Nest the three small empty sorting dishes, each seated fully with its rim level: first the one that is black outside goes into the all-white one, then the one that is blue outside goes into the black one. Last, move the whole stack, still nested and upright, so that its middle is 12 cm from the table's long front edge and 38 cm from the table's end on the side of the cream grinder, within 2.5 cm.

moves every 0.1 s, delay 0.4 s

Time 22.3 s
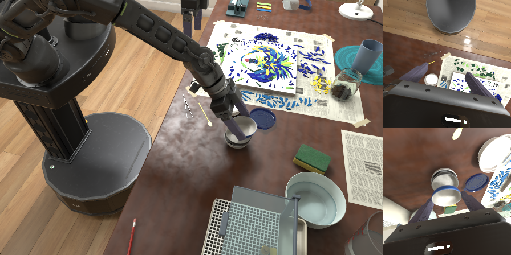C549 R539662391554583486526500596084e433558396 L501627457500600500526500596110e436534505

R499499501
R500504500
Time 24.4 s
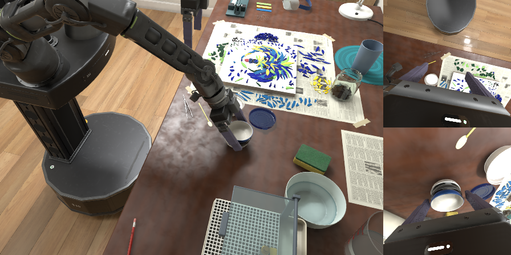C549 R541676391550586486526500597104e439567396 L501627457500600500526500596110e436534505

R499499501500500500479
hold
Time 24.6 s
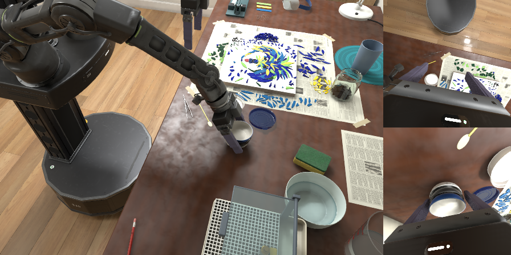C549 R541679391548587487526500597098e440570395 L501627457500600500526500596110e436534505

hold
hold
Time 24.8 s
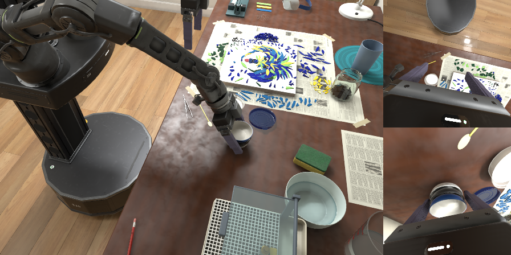C549 R541679391548587487526500597094e440570395 L501627457500600500526500596110e436534505

R499497500
R499490500
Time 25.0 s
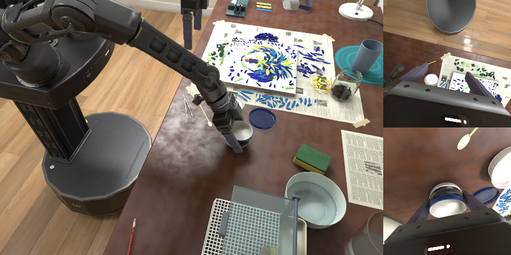C549 R541679391548587487526500597085e440570395 L501627457500600500526500596110e436534505

R500482501
R500480501
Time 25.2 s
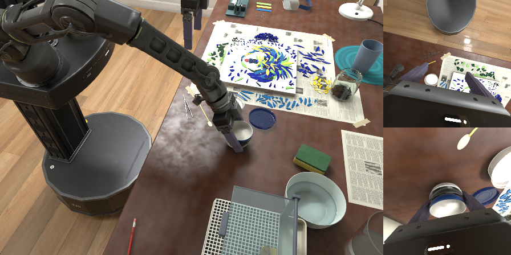C549 R541679391548587487526500597084e440570395 L501627457500600500526500596110e436534505

R499484500
R499490500
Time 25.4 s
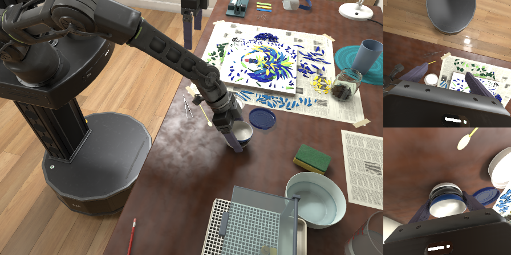C549 R541677391548587487526500597084e439569395 L501627457500600500526500596110e436534505

hold
hold
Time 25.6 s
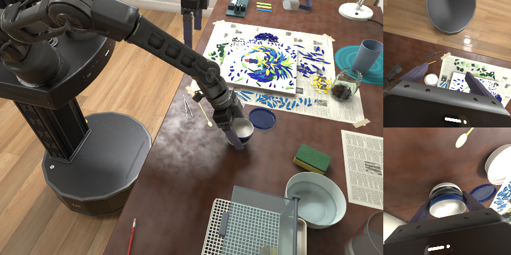C549 R541673391548587487526500597084e438567395 L501627457500600500526500596110e436534505

R490498495
R479498489
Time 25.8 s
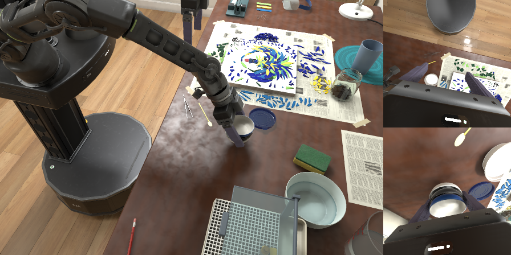C549 R541671391548587487526500597084e438566394 L501627457500600500526500596110e436534505

R468498482
R461499477
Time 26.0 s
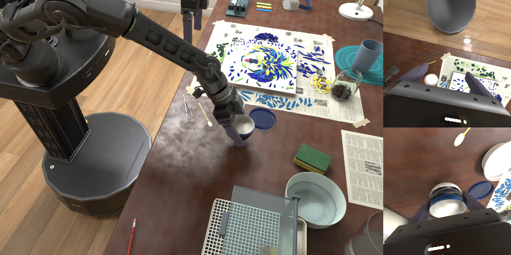C549 R541671391548587487526500597084e438566394 L501627457500600500526500596110e436534505

R457499475500500500500
R456499475
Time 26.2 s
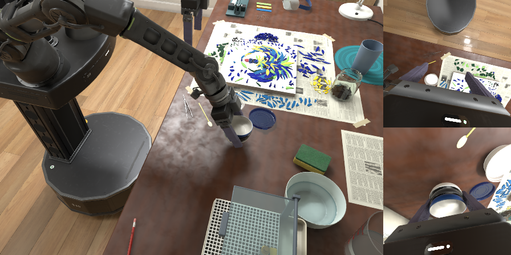C549 R537671388548587487526500597084e435563393 L501627457500600500526500596110e436534505

R456498475
R456499475
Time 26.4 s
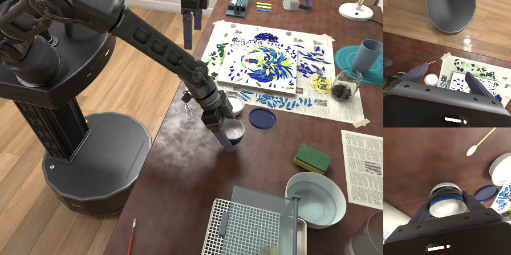C549 R526671382548586487526500597084e430558391 L501627457500600500526500596110e436534505

R458499476
R462499478
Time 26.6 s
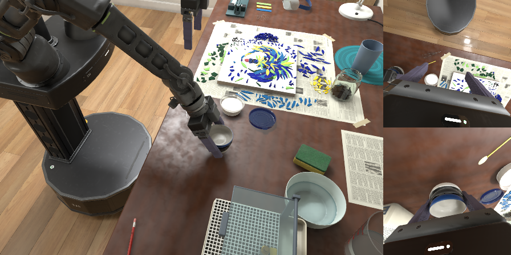C549 R517671376549586487526500597084e425553390 L501627457500600500526500597110e436534505

R470501484
R478505489
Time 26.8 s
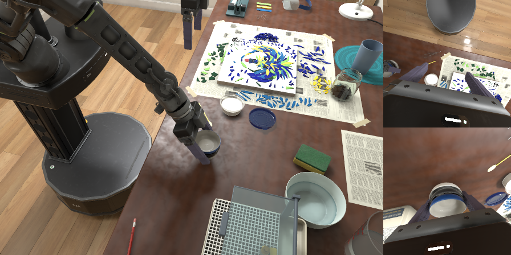C549 R509671371549586487526500597084e420549388 L501627457500600500526500596110e436534505

R487509494
R492513497e519504517
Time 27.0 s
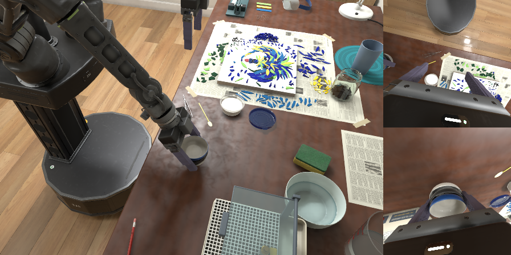C549 R501671366549586487526500597084e416546387 L501627456500600500526500596110e436534505

R496513499
R498512500500500500526
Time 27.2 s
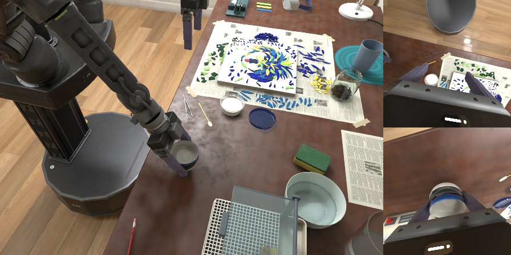C549 R495673363548587487526500597084e415545387 L501627456500600500526500596110e436534505

R499506500
hold
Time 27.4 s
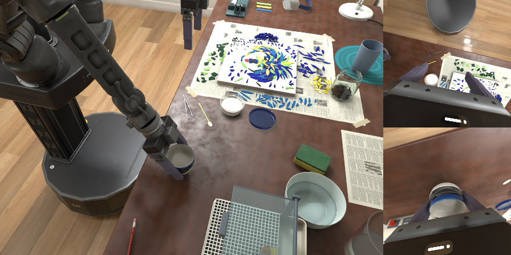C549 R494676363548587487526500597084e418546391 L501627456500600500526500596110e436534505

hold
hold
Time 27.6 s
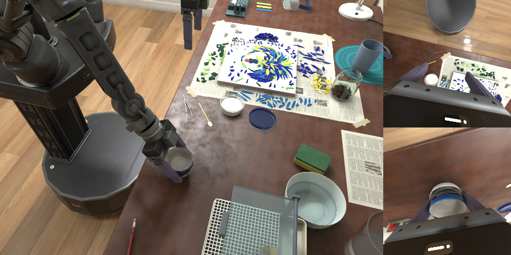C549 R494679362548587487526500597085e422548394 L501627457500600500526500596110e436534505

hold
hold
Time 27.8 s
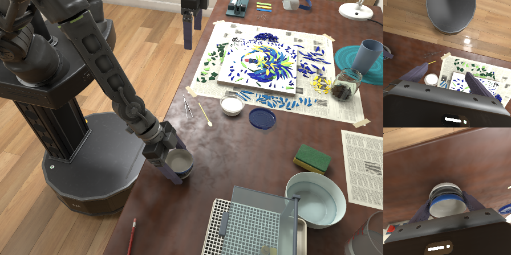C549 R494679362548587487526500597093e422548394 L501627456500600500526500596110e436534505

hold
hold
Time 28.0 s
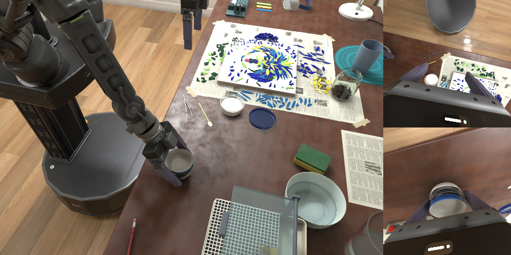C549 R494679362548587487526500597107e422548394 L501627456500600500526500596110e436534505

hold
R498489501
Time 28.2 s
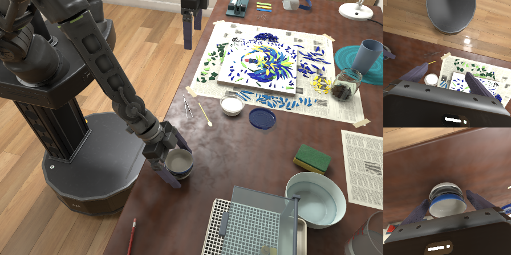C549 R494679362548587487526500597110e422548394 L501627456500600500526500596110e436534505

R496478502
R494470503
R493465502
R490461502
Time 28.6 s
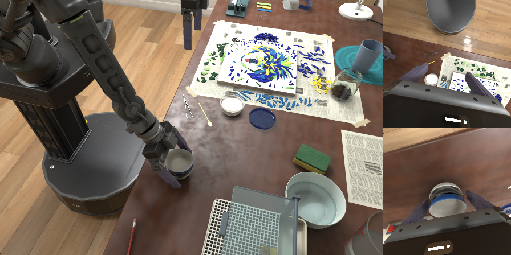C549 R494676363548587487526500597110e420547392 L501627456500600500526500596110e436534505

R486461505
R485466506
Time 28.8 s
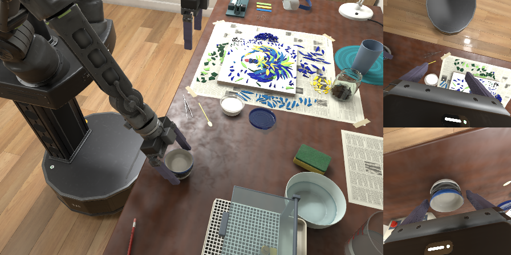C549 R493671363548587487526500597110e412543387 L501627457500600500526500596110e436534505

R488475505
R493485504
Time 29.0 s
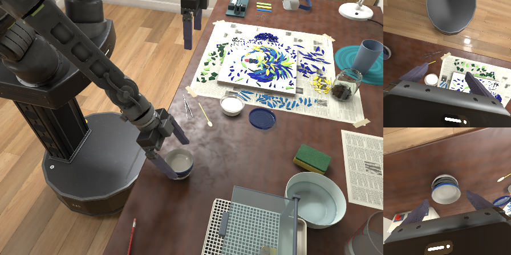C549 R491662363548587487526500596110e401541382 L501627456500600500526500596110e436534505

R497494502500500500500
R499498501
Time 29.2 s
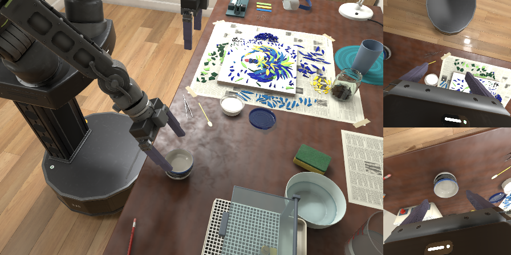C549 R487654364548587487526500597110e393537383 L501627456500600500526500596110e436534505

hold
hold
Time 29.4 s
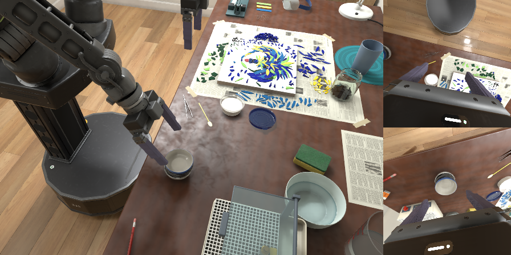C549 R486650365548587487526500597110e390536384 L501627456500600500526500596110e436534505

hold
hold
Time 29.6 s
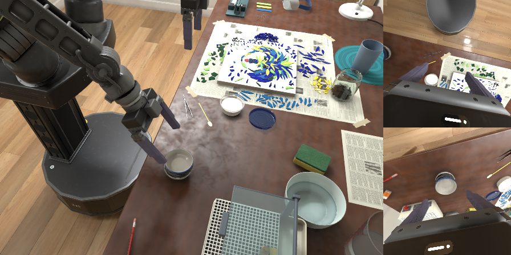C549 R485650365548587487526500597110e389536384 L501627456500600500526500596110e436534505

hold
hold
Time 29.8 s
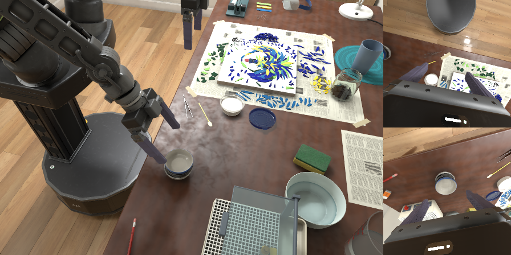C549 R485650365548587487526500597110e389536384 L501627456500600500526500596110e436534505

hold
hold
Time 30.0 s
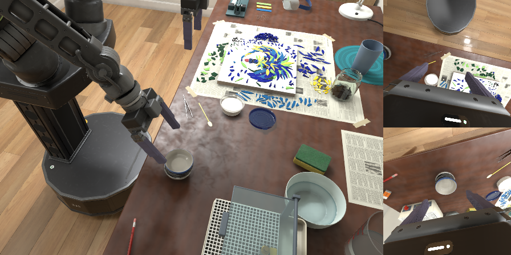C549 R485650365548587487526500597110e389536384 L501627456500600500526500596110e436534505

hold
hold
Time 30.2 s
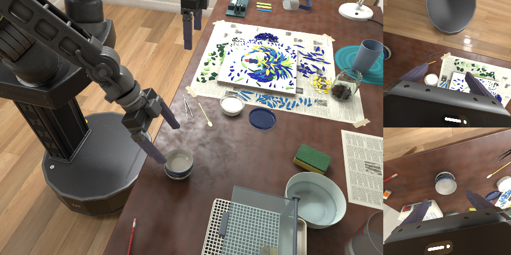C549 R485650365548587487526500597110e389536384 L501627456500600500526500596110e436534505

done
